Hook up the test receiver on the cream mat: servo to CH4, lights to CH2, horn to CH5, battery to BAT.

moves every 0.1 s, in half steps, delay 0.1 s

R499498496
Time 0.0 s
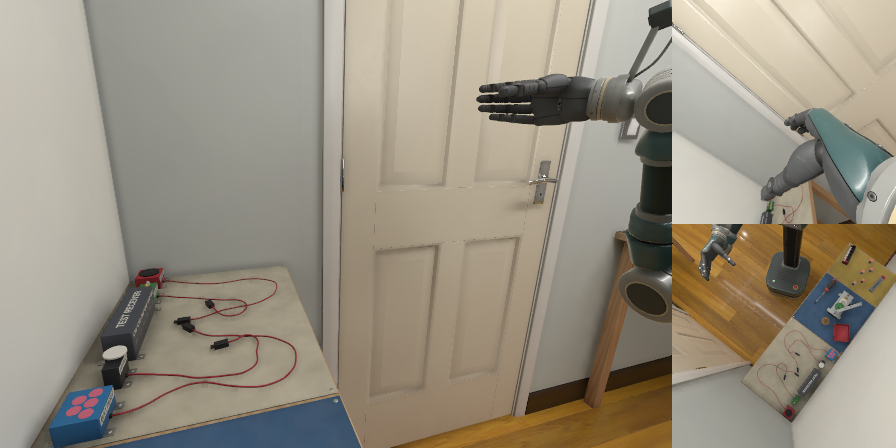C516 R565485403401503512512492599096t515488623i521606624m504606625r487607622l472604602e639562384

Rm500498500
Ri498500500m500481499r500489501l500498501
Ri496500500m500456485r500458494l502476507
Ri495500500m502445462r502436467l506446496
Rm502458456r503449447l507439468
Ri498500500m502482468r502476456l504462454
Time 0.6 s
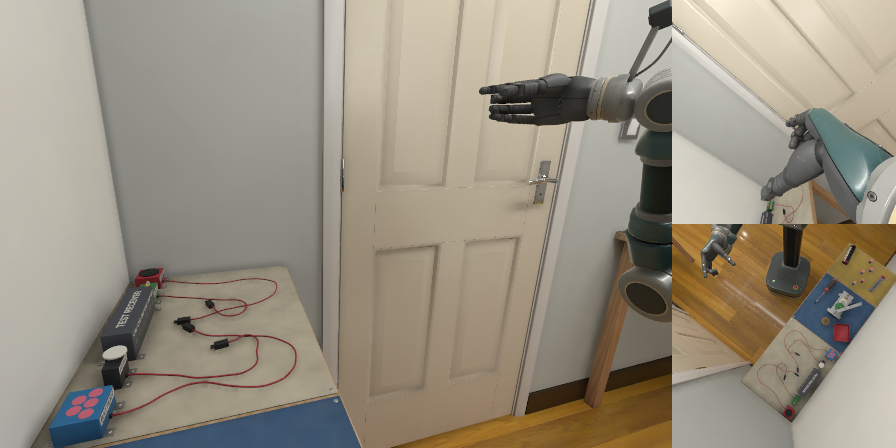C516 R565485403401503512512492599076t515488623i517605624m505553600r488550603l476563606e639562384

Rl502488463
Rm500499494l500500483
Rm500500496r500501495l501500494
Rr500500498 B502499503
Rr500500498 B506495510
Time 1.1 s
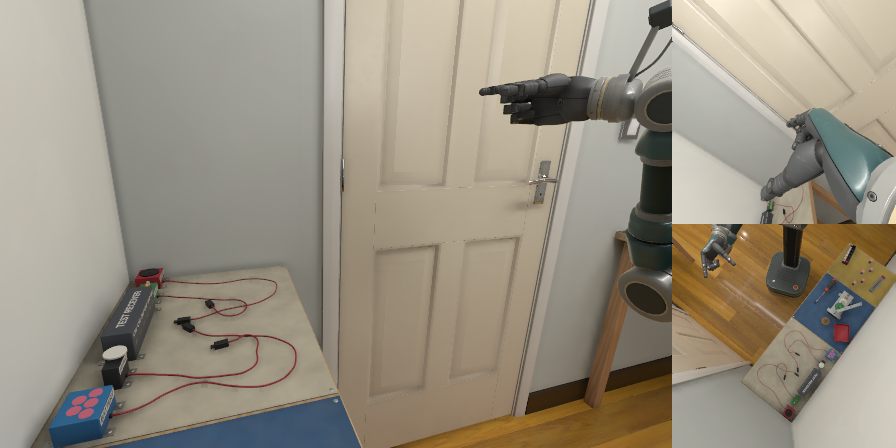C516 R565485403401503512512492599072t515488623i516605624m506544575r490540568l479539560e639562384

R499500498r500500499 B512490520
B518485531
B524481541
B530477550
B535473558
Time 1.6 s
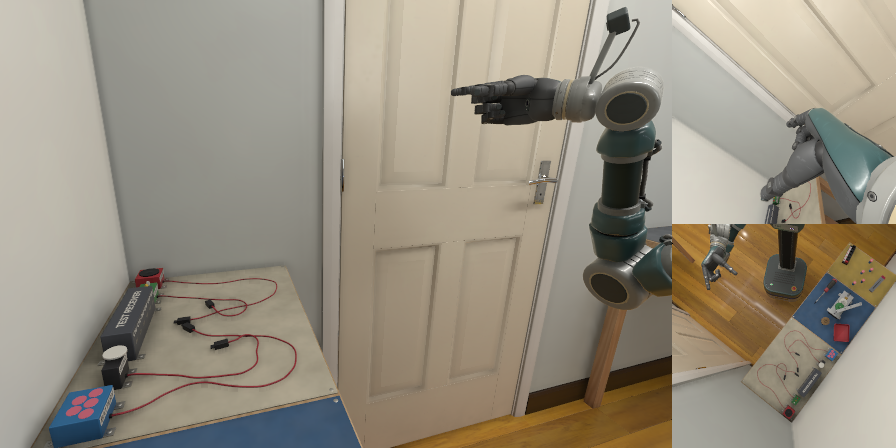C516 R552485408400503502502492600072t515488623i516605624m506544575r490540567l479539559e630563394

B539471565
B542469571
B545467576
B548465580
B549464582
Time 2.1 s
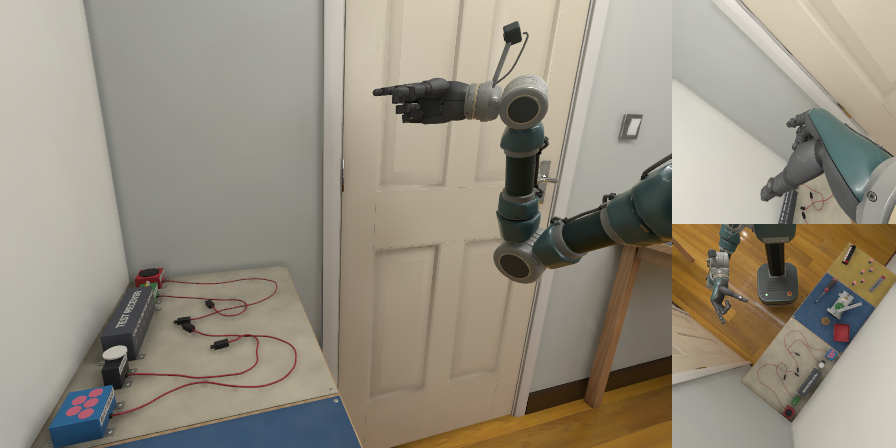C516 R518485414403503477476492597072t515488623i516605624m506544575r490540567l479539559e599563420

B550464582
B549464581
B548465580
B546467577
B543469572
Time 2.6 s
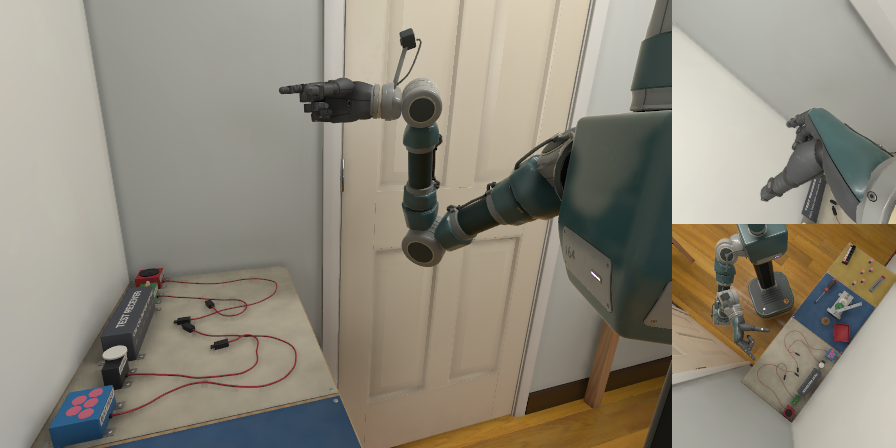C516 R478485410414503449449492585072t515488623i516605624m506544575r490540567l479539559e553562440

B539471566
B535473559
B530476551
B525480543
B519485534
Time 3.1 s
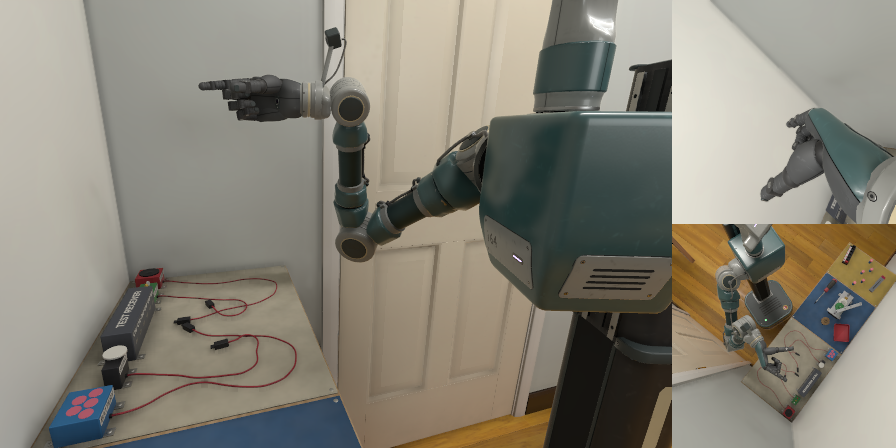C516 R450485400428503431431492572072t515488623i516605624m506544575r490540567l479539559e515562445

B514489523
B507494512
hold
hold
hold
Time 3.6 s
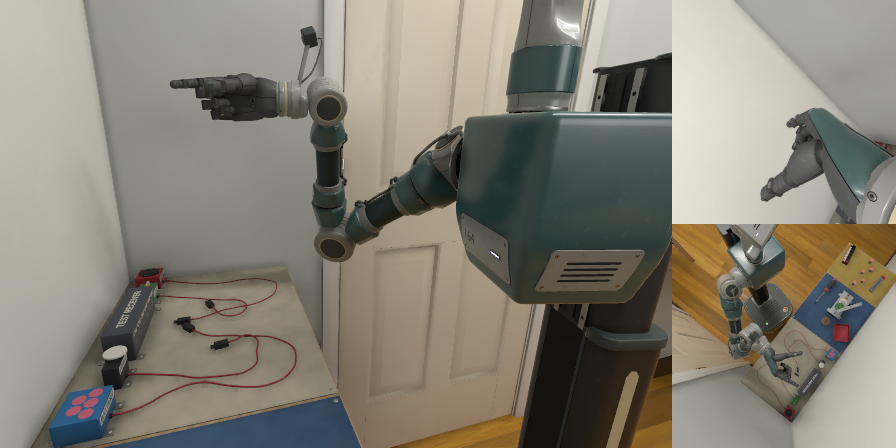C516 R443485396432503427427492568072t515488623i516605624m506544575r490540567l479539559e502562445

hold
hold
hold
R504502495503500500500
R501506492509498499500
